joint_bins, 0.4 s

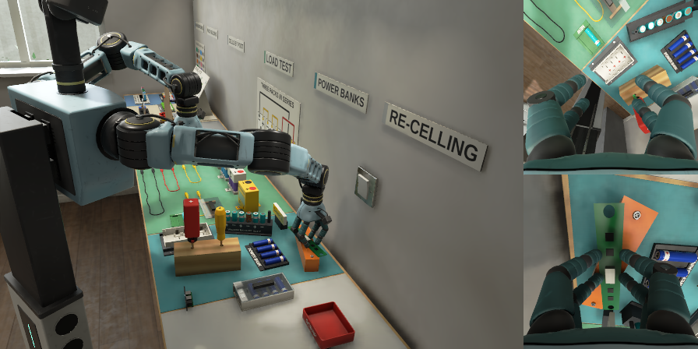R joints 89 53 -122 71 -79 59 38, 519 -402 62, 1 0 -100, -92 39 -1, 21, tips 19 -18 131, 19 19 131, -19 19 131, -19 -18 131. L joints 116 8 -103 103 -66 77 15, 353 -49 286, -1 2 -100, 28 -96 -2, 62, tips 19 39 131, 19 -39 131, -19 -39 131, -19 39 131. Torso joints 818. Base. Camera -383 -948 762, 70 58 -42, 65 -76 3

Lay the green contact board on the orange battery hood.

143 136 128 143 122 141 134 80 128 123 129 128 131 128 128 131 128 128 124 128 137 147 133 156 132 130 137 142 128 128 128 128 128 128 128 128 128 128 128 128 128 128 128 128
